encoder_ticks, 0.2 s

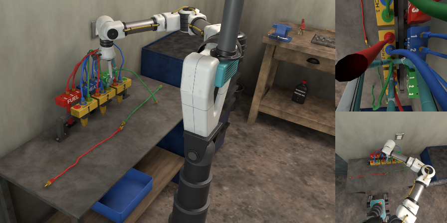R joints 87 47 -94 100 85 -84 88, 602 -246 174, 1 -1 -100, 82 -57 1, 7, tips 0 -8 197, 8 6 198, -10 6 198. Torso joints 438. Base. Camera -289 877 929, 38 -76 -53, -87 -49 8
3035,2587,978,3190,3018,1093,3048,7,0,-8,197,8,6,198,-10,6,198,438,0,0,2048

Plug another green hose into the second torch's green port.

3029,2591,979,3189,3019,1101,3042,50,0,23,182,-31,-18,174,31,-18,174,438,0,0,2048
